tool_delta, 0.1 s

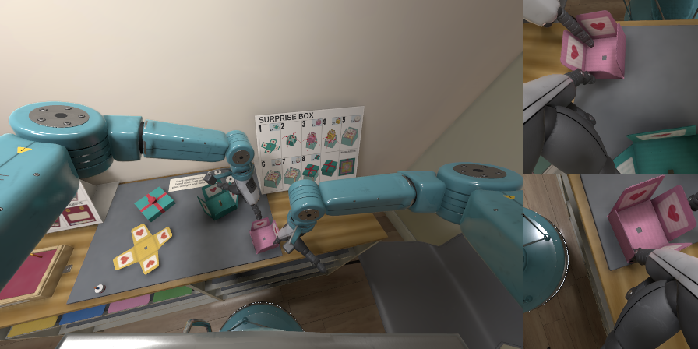R 110 527 133, 43 74 -52, -52 67 53, 96, tips 17 -31 114, 27 143 98, 5 41 64. L -81 502 304, -48 84 24, -74 -54 41, 96, tips 17 31 114, 28 -141 98, 6 -40 64. Base. Head 0 50. Camera 592, 0 77 64, 100 0 0

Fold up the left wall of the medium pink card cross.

R499501502503500501499t500499500i499501499m500500500 L511489495500500500499t500500500i499500500m500500501 B500500500
